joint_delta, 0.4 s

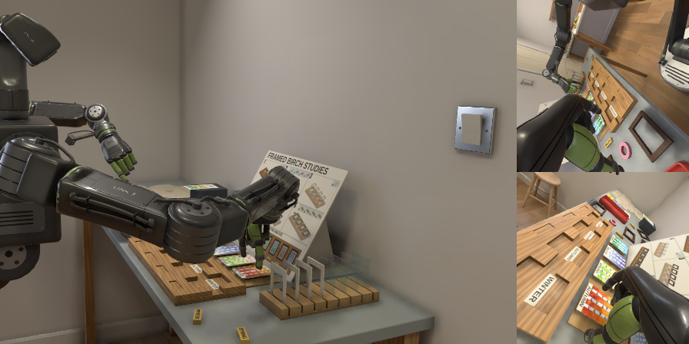R joints 69 39 -65 79 103 -77 -57, 516 -145 61, 0 1 -100, -1 100 1, 47, tips 15 4 125, 15 88 126, 6 43 74, -10 40 65, -21 39 59. L joints 56 109 -52 126 136 -58 -94, 318 334 171, 44 -2 -90, 8 100 1, 64, tips 15 7 124, 15 -100 125, 6 -44 75, -10 -40 66, -22 -39 59. Torso joints 344. Base. Camera 19 -1223 461, 42 89 -16, 91 -42 3

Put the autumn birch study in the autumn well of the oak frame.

R501460494446491502483506t500497499i500504500m500500499r500500501l500501500 L500500500500500500500499t500500500m500500500r500500500l500500500 B500500500
